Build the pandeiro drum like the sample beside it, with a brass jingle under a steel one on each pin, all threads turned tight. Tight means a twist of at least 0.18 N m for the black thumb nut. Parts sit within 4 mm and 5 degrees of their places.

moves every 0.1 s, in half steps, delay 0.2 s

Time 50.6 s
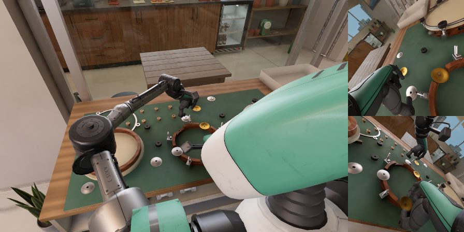C541 R527633346500600501497499600022t517521607i517571608m506545562r490543556l478542551e606574351 L513632409500600500437500422032t516485608i516421609m506457574r490460566l479461559e452581315

R499518496t500506498i501492497 L490538495
R499514496t500502499i500497499 L495530497
Rt500499500i500501500 L498524494t500497499i500503499
Rt500498500 L500512494t501495499i501505499
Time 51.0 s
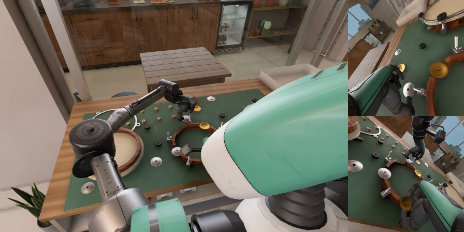C541 R527636346500600501497499600022t517521607i517571608m506545562r490543556l478542551e605576351 L511638409500600500437500422032t516485608i516421609m506457574r490460566l479461559e451584315

Rt500497500i500502500 L500506494
Rt499495501i499506500m500499503r500499502l501499502 Lt501495499i501505500
Rt499495501i499507500m500498507r500499504l500499503 Li500505500
Rm500498508r500497505l501498506 Lt500497500i500505500
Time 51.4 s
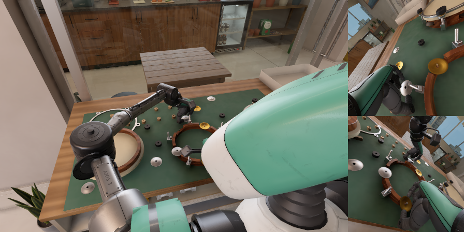C541 R527637346500600501497499600024t517520607i517572608m506545562r490543556l478542551e605576351 L511641409500600500437500422026t516481607i516425608m506457574r490460566l479461559e451586315

Rm500499507r500499506l500499504 Lt499501500i500501500
R499490496m500501505 Lt500498499i501503498m500500498r500500498l500500499
R500478497500498500500r500501503l500500502 L500502494m500500497r500500497l500500497
R500464500500494500500m500501502r500500502 Lt501496499i501504499m500500497
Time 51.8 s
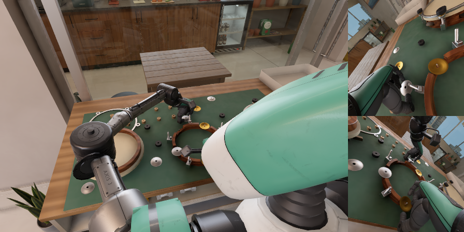C541 R527637346500600501497499600031t516515608i516579608m506543571r490540562l478540556e605576351 L511641409500600500437500422023t516480607i516427608m506457574r490460566l479461559e451586315

R500460506500490500500r500500502 L502498496t500495499i500505499m500500497r500500497e527512516
R499466525500488500500l500500501 L502488496m500500497r500500497l501499498e527506516
R499478547499488501500 L502472496t501494499i501506499m500500497l501499498
R499490559497484500500 L500448494t501493499i501507499m500500497r500499497l501499498
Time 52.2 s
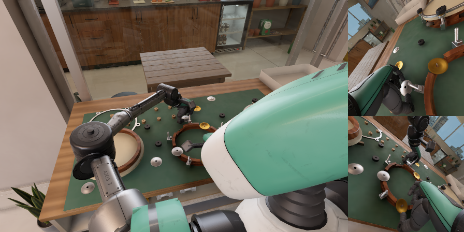C541 R527630347500600501492499600032t516515608i516579608m506544574r490541565l478540558e609573350 L511641409500600500437500422023t516479606i517428607m506456570r490460562l478461556e451585315

R499494562500478500500e543512494 L499424496t501492498m500500497l500500498
R499498565500476500500l501499501 L489406491t501491498i501508498m500500497r500499498l500500498
R498498566501478501500 L474406486t501491497i501509497m500500497r499499498l500500498
R499500568499480501500 L442436477e491492490
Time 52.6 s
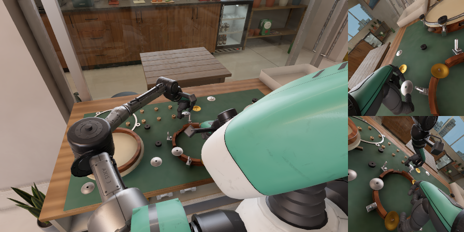C541 R527628360500600501480500598032t516515608i516579608m506544574r490541566l478540558e618573349 L511630409500600500437500422022t516479607i517428608m506456566r491459559l479460554e451580314

R499500568500480500500 L408474469i501508497m500499498r500499498l500499498e473508481
R499502571500480500500 L389498462t501493498i501507498r500499498e461520471
R497502569501480501500 L386502459t501492497i501508497e462524469
R500500569500482503500 L389500459t501494498i501506498r500499499e469526474
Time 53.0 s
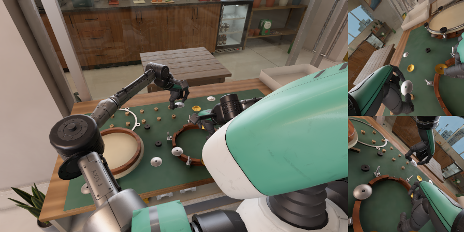C541 R527627375501600500466500594032t516515608i516579608m506544574r490541566l479539559e623576348 L497619404500600500437500422022t516479607i517428608m506456563r490458557l478459552e442578306

R500500569500482503500 L392500460e475522474
R499500568500482500500 L396502456t501493498i501507497e477518475
R497500569500480500500 L412502450
R499502568501480501500 L481502445500510500500t501496499i501505499
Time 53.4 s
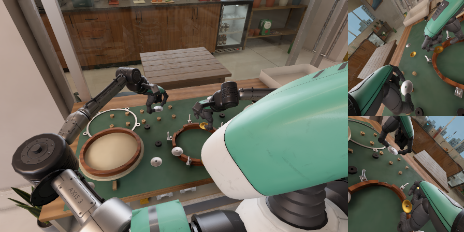C541 R527627390500600500454500589032t516515608i516579608m506544574r490541566l479539559e624578348 L475619397500600500437500422022t516479607i517428608m506455563r490457556l478459551e431580294

R500502569501482501500 L554500447500520500500i501505498m500500501r499500501l500500501
R502502568501480501500 L606500454499524501500t501494498i501506498
R502502568501478501500e451520517 L614500460499520501500t501495498i501505498e528498547
R499508565500478500500 L616500461499518499500t500496499e531494550
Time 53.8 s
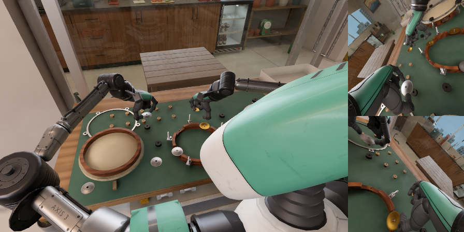C541 R526628403500600500444500583032t516515608i516579608m506544574r490541566l479539559e622580349 L472619388500600501433501426022t517479607i517428608m506455563r490457556l478459551e428582288

R498508561500478500500 L613498461499518499500
R499510549501480501500 L614500463500518500500
R502512541501482501500 L613500464500518500500m500500501
R504516534501486501500 L614500463500516500500r500500501l501500501e546500561
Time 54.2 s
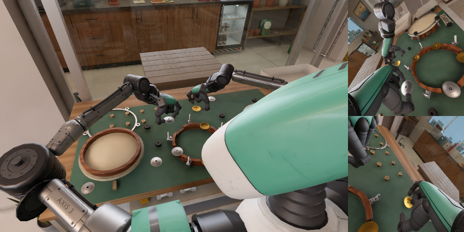C541 R526629418501600499430501572032t516515608i516579608m506544574r490541566l479539559e615584351 L498619380500600500422500437022t517479607i517428608m506455564r489457557l478459552e432579294

R501522528500490500500 L614500463500516500500e552496561
R500524518500492500500 L614500463501518499500e553498560
R501524507501492501500 L611500463500518497500e559500560
R501518499 L607506464499518499500e560508559
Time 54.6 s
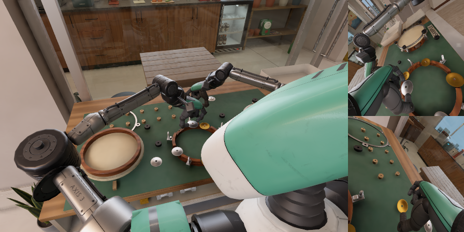C541 R526632426501600499424501565032t516515608i516579608m506544574r490541566l479539559e610587352 L521619374499600500415499447022t517479607i517428608m506455565r490457558l478459553e439576303

L600510468500518500500e563510556
L574530475500516500500e552524547
L545548481501514499500e531536532
L518558490501510499500t501495498e516544521
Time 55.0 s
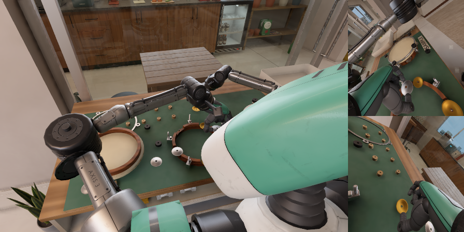C541 R526635427500600499422500563032t516515608i516579608m506544574r490541566l479539559e610588352 L539620368500600500410500457022t517479607i517428608m506455565r490457558l478459553e447575310

L506554495501508499500e512544516
L500534497r500500499
L500514497500502500500
L499502496t501496499
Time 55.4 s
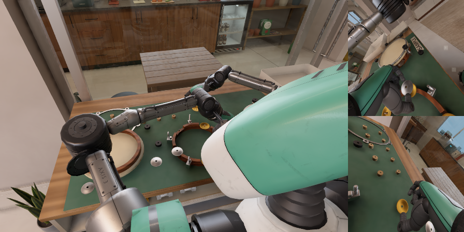C541 R526635427500600499422500563032t516515608i516579608m506544574r490541566l479539559e610588352 L545630366500600500407500464022t517479607i517428608m506455565r490457558l478459553e450579314

hold
hold
hold
hold
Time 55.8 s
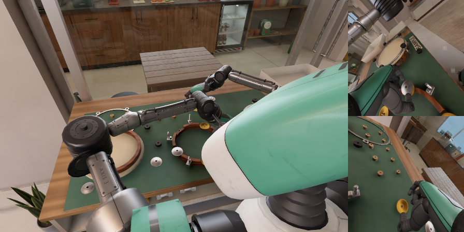C541 R526635427500600499422500563032t516515608i516579608m506544574r490541566l479539559e610588352 L545632366500600500406500465022t517479607i517428608m506455565r490457558l478459553e450580314

R504500496
hold
hold
hold
R503512495 L501508501
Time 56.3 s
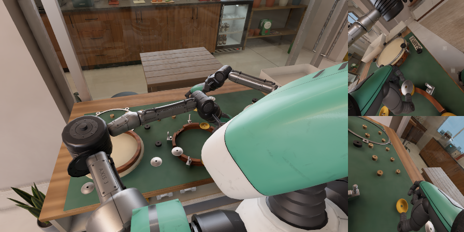C541 R526635427500600499422500563032t516515608i516579608m506544574r490541566l479539559e610588352 L545632366500600500406500465022t517479607i517428608m506455565r490457558l478459553e450580314

R505526493 L501516504
R505534493 L500522503
R503526495t500503499i500497499 L500518500t500497499i500504499r500501500
R502514493t501505499i501495500 L500512497t500499500i500501500r500501500
R502506493i501495500 Lt500501500i500499500r500499500
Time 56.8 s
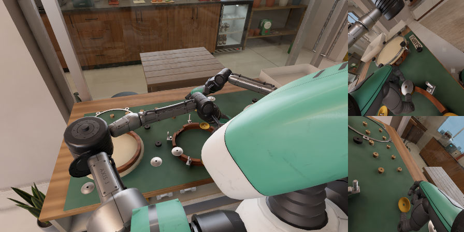C541 R527640427500600499422500563032t516515608i516579608m506544574r490541566l479539559e611591352 L545635368500600500406500465022t517479607i517428608m506455565r490457558l478459553e450582314

Rt501505499i501495500 L502502496t500502500r500499500
Ri501495500 L502498496t500503500i500497500
Rt500503500i500495500 L502482496t499506501i499493500m500501504r500500502l500501502
Rt500498500i500499500 L496460496500498500500i499494500m500501507r500503504l501502505
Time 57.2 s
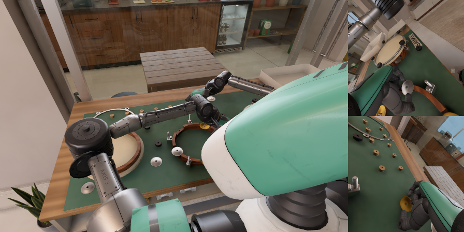C541 R527641427500600500422500563023t517520606i517574608m506544574r490541566l479539559e611591352 L545636368500600500406500465024t517480607i517427608m506455565r490457558l478459553e450582314

Rt500501500i500497499m500500499 L472450490500494500500t499503501m500501507r500503504
Rt500502499m500500497r500500498l500500498 L443452481500490500500m500500505r500500503l500500503e463492471
Rt500503499i501496499r500500497 L417466472500484500500m500500503r500499503l500500502e445496453
R502498493t500504499i501495499m500500497l500500497 L400482469500480500500r500500502l500500502e436508440
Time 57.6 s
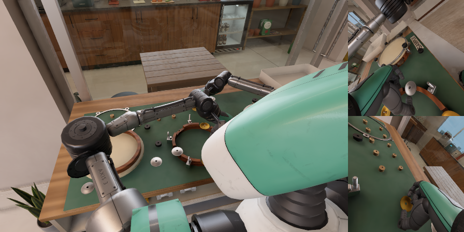C541 R527642427500600500422500563022t517521606i517572607m506544573r490541566l479539559e611591352 L542628367500600500407500463032t516485608i516421608m506457572r490460562l479461557e446579310

R502488493m500500497r500500497 L394496468499480501500r500500502e435518432
R502474493l500501498 L391500468499484501500r500500502e445518432
R502448496t500504499i500495499m500500498r500501498 L393500467499486501500r500500502
R500428492500498500500t500505499i500494499m500500498r500501498l500501498 L392500465500484500500r500501501
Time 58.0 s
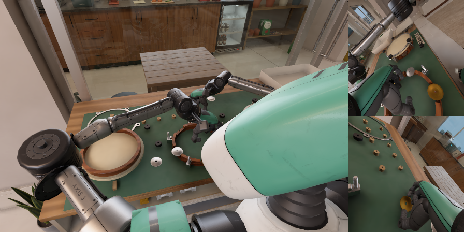C541 R527641427500600499422500563021t517521606i517572607m506544569r490540562l479539556e611591352 L522625361501600500413501451032t516485608i516421608m506457574r490459565l479460559e431579294

R488420468 L392502465499484501500
R472426445501496499500t500507498i501492497m500500497r500501498l500501498e470472502 L393504467499484501500
R459446421501496499500e476476503 L401506470499484501500
R453470408501496499500t501509498i502491497m500500497r500501497l500501498e476486503 L412508474500484500500
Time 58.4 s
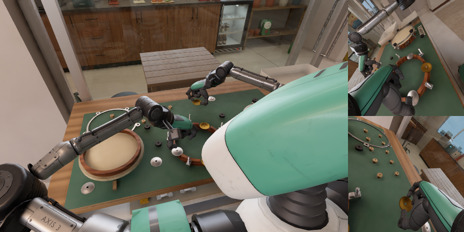C541 R525627424500600499421500562021t516521607i517571608m506544567r490541560l478540554e611584352 L500625354501600500419501442032t516485608i516421608m506457574r490460566l479460559e422583274

R449490401500496500500e474498504 L430512479499488501500
R448498399 L450516483
R449510401499496499500i501491497m500501499r499501499l500500499 L474514489499498501500
R449518406500496500500
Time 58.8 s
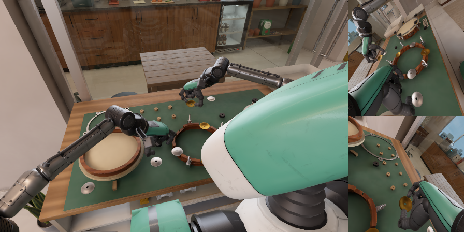C541 R515621407500600500420500560021t517521607i517571608m506544564r490542557l478542552e613580351 L483627350500600500425500434032t516485608i516421608m506457574r490460566l479460559e419587260

R458528420500496500500 L500500497
R468536437
R481544458e471522507
R490546474499498501500
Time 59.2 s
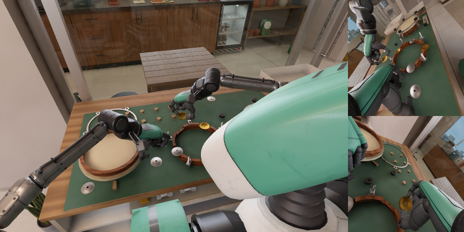C541 R506624391500600501419500558022t517521607i517571608m506545563r490543557l478541551e610580351 L481628349500600500425500434032t516485608i516421608m506457574r490460566l479460559e419587259

R498530489
R500512494
hold
hold
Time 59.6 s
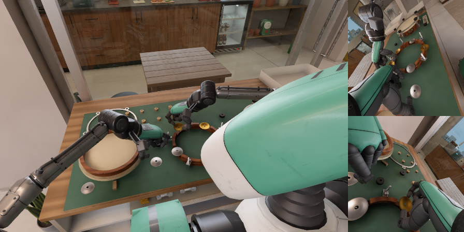C541 R503632386500600500418500557022t517521607i517571608m506545563r489543557l478541551e609582352 L481628349500600500425500434032t516485608i516421608m506457574r490460566l479460559e419587259

hold
R503504497496500501500 L500514494
R503508497491500502500 L502528493
R503514497491500502500 L502536493
R503516497 L500536494
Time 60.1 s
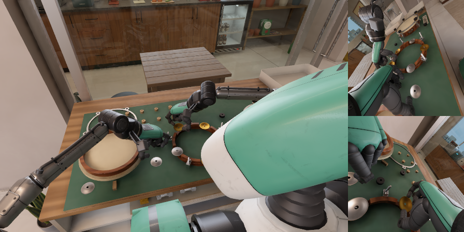C541 R503632386499600498418500557022t517521607i517571608m506545563r489543557l478541551e609583352 L481629349500600500425500434032t516485608i516421608m506457574r490460566l479460559e419588258

R503518497 L499536496
R502518496t500507498i501494498r500500499 L499536496
Rt500502499i500498499r500500499 L500534497t499500499
R502506496t500499500i500501500r500500501 L500530497t499497498i500503499e502500533
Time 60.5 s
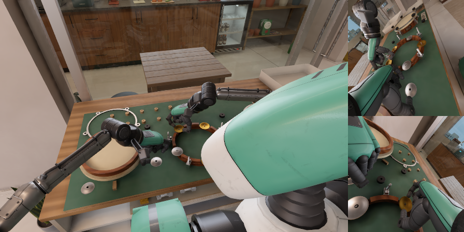C541 R504636386498600495418501557022t517521607i517571608m506545563r489543557l478541551e610585352 L481637348500600500425500434032t516485608i516421608m506457574r490460566l479460559e419589258

R502502496t500498500r500500501 L500520497t500495499i500505500
R502498496t500497500i500502500 L500510497
R502480496500502500500t499495501i499506500m500499504r500499502l500500501 Lt501495500i501505500
R504458502500506500500t499495500i499507500m500500506r500498504l501498505 Li501505500
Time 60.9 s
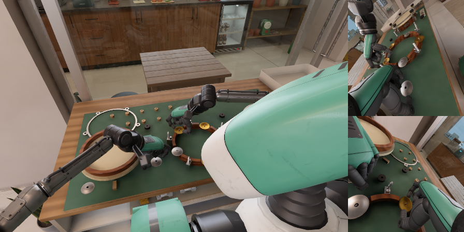C541 R504637386498600495418501557023t517520607i517572608m506545563r490543557l478541551e610585352 L481642348500600500425500434027t516482607i516424608m506457574r490460566l479460559e419589258

R518444524501512499500t499497500m500500506r501497504l501499504 Li501505500
R538448549501516499500m500500506r500498504 Lt500502500i500501500
R555464574501524499500m500499505r500498503l501498503e500494500 Lt500499499i500503499m500500499r500500499
R564484587500528497500m500499504r500500502l501498503 Lt500498499m500500497r500500497l500500498
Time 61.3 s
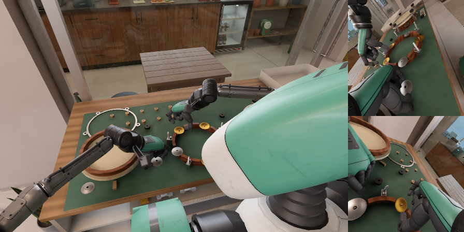C541 R506628389498600496421501561031t516515607i516579608m506545569r490540561l478540555e611581351 L481642349500600500425500434022t517479607i517428608m506457574r490460566l479460559e419589258

R570494593503528497500r500500502 Lt500496499i500504499
R570496593503526497500r500500502 Lm500500497r500500497l500500497
R570500593501526499500r500500502l500501501 L500490494m500500497r500499498
R570500593501524499500 L502476496500498500500t500496499i500504499r500499498l501500498
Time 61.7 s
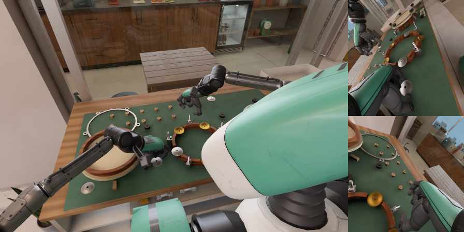C541 R519625407499600497433501575031t516515607i516579608m506543574r490540564l479538558e615580351 L481642348500600500425500434022t517479606i517428607m506457571r490460563l478460558e419590258

R571502592503524497500r500501501l500501501e464512508 L501454499501496499500i500505499
R571502592503524497500e453512510 L508440503500492500500t500495499i501505499m500500498r500499498l500499498
R568504589504526499500e441516512 L531440523500490500500i501506499r500499498
R564512585504528499500e430522514 L558454544500488500500t500494498i501507498m500499498r500499498l500499498
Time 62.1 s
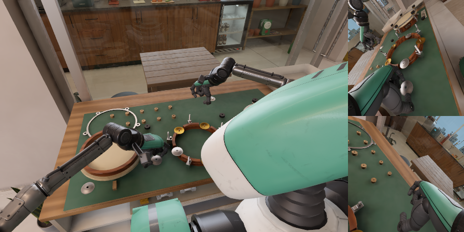C541 R533625427500600497447502585031t516515607i516579608m506543574r490540566l479539559e615580351 L481636349500600500426500433021t517479606i517428608m506456569r490459561l479460555e419588258

R553524568503524497500 L576470561500486500500t501493498i501508497m500499498r500499498
R538536549501518499500 L583486566500484500500t501492498i501509497m500499498r500499498l500499498e536474628
R521540527501514499500 L584494567501486501500t501491498m500500497r499499498
R512542511504510499500 L584498567501486501500
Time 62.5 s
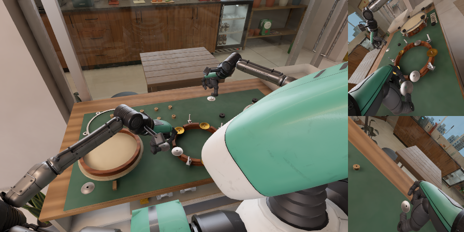C541 R545628444500600498463502593031t516515607i516579608m506543574r490540566l479539559e609582352 L493627358500600500433500426022t517479607i517429608m506455566r490458559l478459553e422583276

R500532494501504499500 L585502566503488500500
L584502567501488499500e569494607
L584504567501486499500e576494601
R489500478501496499500 L581506564503484500500t500491497m500499499r500500499l500500499e585496596
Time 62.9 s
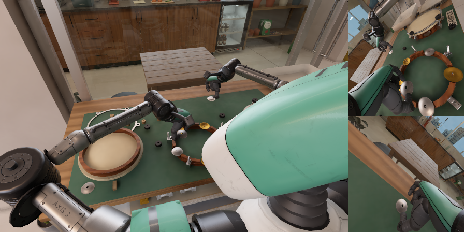C541 R549635449501600499470501595031t516515607i516579608m506543574r490540566l479539559e607585352 L509626373500600500440500420022t517479607i517429608m506456563r489457557l478458552e433579296

L576508558503486500500e584500583
L564514548503488500500
L548522535501492499500
L533528525501494499500
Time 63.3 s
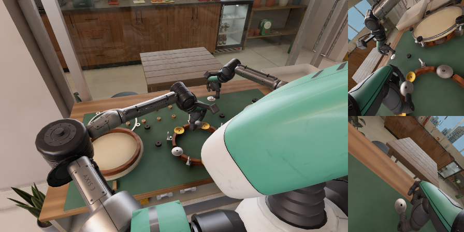C541 R549634450501600499471501596031t516515607i516579608m506543574r490540566l479539559e608585352 L525627386500600500448500415022t517479607i517429608m506455563r490457556l478458551e447576310

L516522512
hold
hold
hold
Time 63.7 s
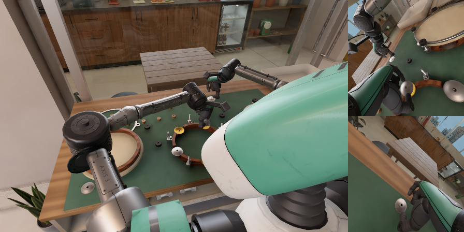C541 R549635450501600499471501596031t516515607i516579608m506543574r490540566l479539559e608585352 L531631391500600500451500413022t517479607i517429608m506455563r490457556l478458551e451577314

hold
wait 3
R486500478
hold
R487500479
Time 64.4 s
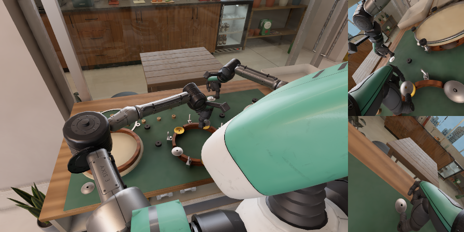C541 R549635449501600499471501596031t516515607i516579608m506543574r490540566l479539559e608585352 L530631391500600500451501413022t517479607i517429608m506455563r490457556l478458551e451577314

hold
hold
R487516479 L500508497497500497500
R487532479 L499516499493500493500
R487538479 L497522497
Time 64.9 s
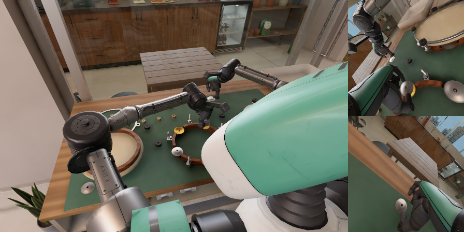C541 R549635449501600499471501596031t516515607i516579608m506543574r490540566l479539559e608585352 L530632391501600500451501413022t517479607i517429608m506455563r490457556l478458551e451578314

R488528481t500503499i500497499 L499520496t500493498i501507498
R488516481t501505499i501495500 L500514494t500498499i500502499
Lt500501500i500499500
R489504478t501505499i501495500 Lt500502500
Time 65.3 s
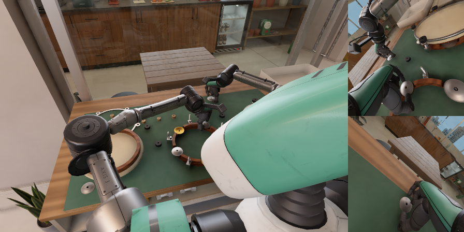C541 R549641449501600499471501596029t516516607i516578607m506543574r490540566l479539559e607588353 L530635391504600497451500413022t517479607i517429608m506455563r490457556l478458551e450580314

Rt500504500i500495500 L502498496t500503500i500498500
Rt500503500i500495500 L502480496499496501500t499505501i499494500m500501504r500502502l500500501
Rt500498500i499500500 L499456496500492500500t499505501i499493501m500501506r500501504l500500503
Rt500500499i500497499m500500499r500500499 L491432490500484500500i499495500l501501503e510476502
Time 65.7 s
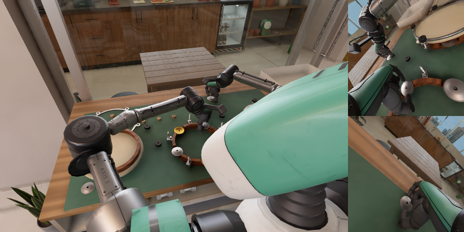C541 R549641450501600500471500596022t516521606i517573607m506543574r490540566l479539559e607588353 L530634391504600497451499413027t517482607i516426608m506455563r490458557l478458551e451580314

Rt500501499m500500497r500500497l500500498 L477420480501474501500m500500506r500501506l501502506e503466495
Rt500502500i501496500 L455434468500468503500m500500505e487470482
R489500478t500503500i500496500m500500497r500500497l501500497 L438460454499466501500m500501505r500501505l500500503e468486470
R487490479500494500500m500500497r500501498 L420482446499462501500r500500502l500500502e457496461
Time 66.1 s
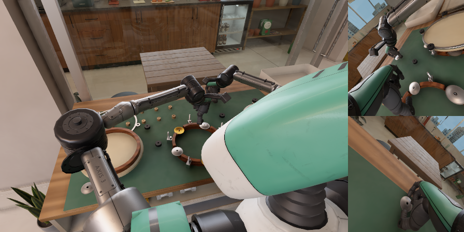C541 R549641449501600500471501596022t516521606i517573607m506544572r490540564l478539558e607588353 L526620388504600499466500406032t516485608i516421608m506456571r490460563l478460557e448572310

R487474479i500495499r500501498l500501498 L413490441499462501500r500500502e456500456
R487444479500488500500t501504499i501495499 L407496435500462503500
R485422474500480500500t501505499i501495499m500500499r500501498l500501499 L405500432497464503500l501501501
R472414453501476501500t501506499m500501498l500500498e469476501 L402500432497464503500
